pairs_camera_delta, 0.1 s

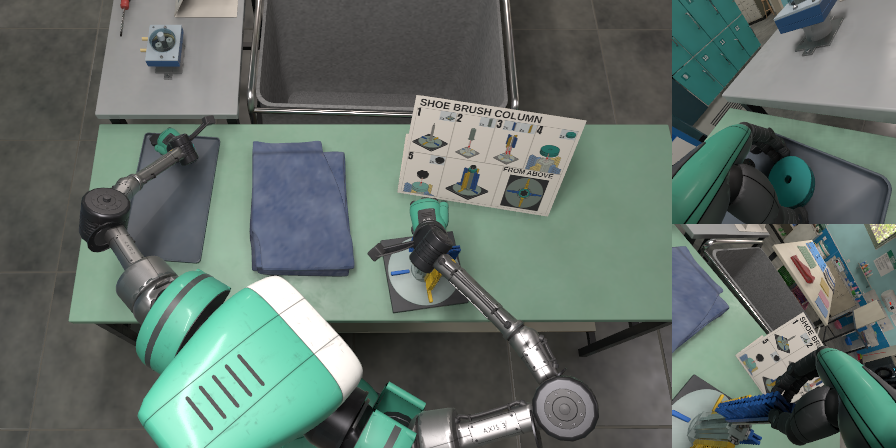R 189 9 1275, 22 30 93, -8 -94 32, 11, tips 16 32 124, 24 58 126, 7 59 126, -10 43 56, -22 42 51. L -434 -212 1698, 7 25 97, 76 61 -22, 62, tips 15 -8 125, 24 -84 125, 7 -86 125, -10 -40 66, -21 -40 59. Base. Camera 1531, 1 -36 -93

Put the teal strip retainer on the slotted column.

R: position x=-1 y=+1 z=+4 rotation rx=+0.0 ry=+0.5 rz=-0.5 grip=-11 thumb thumb_x=+1 thumb_y=+11 thumb_z=-3 index index_x=-1 index_y=-6 index_z=-2 middle middle_x=-1 middle_y=-5 middle_z=-2 ring ring_x=+0 ring_y=+0 ring_z=+0 little little_x=+0 little_y=+0 little_z=+1 | L: position x=+0 y=+1 z=+1 rotation rx=-0.5 ry=+0.6 rz=+0.3 grip=-25 thumb thumb_x=+0 thumb_y=-10 thumb_z=+0 index index_x=+0 index_y=+8 index_z=+0 middle middle_x=+0 middle_y=+11 middle_z=+0 ring ring_x=+0 ring_y=+0 ring_z=+0 little little_x=+1 little_y=+0 little_z=-1 | base forward=+0 left=+0 turn_left=+0.0
